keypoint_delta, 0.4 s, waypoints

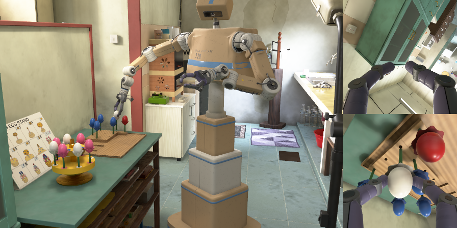R -375 538 2323, -32 93 -19, 50 0 -86, 33, tips 0 -25 146, 0 25 147. L 58 224 1586, -78 14 -62, 59 52 -62, 16, tips 0 16 146, 0 -16 147. Base. Camera 691, 0 23 97, 100 1 0

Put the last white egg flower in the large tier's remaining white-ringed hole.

R498397498512503498489503521t500507498i500490497 L500500500t500500500i500500500
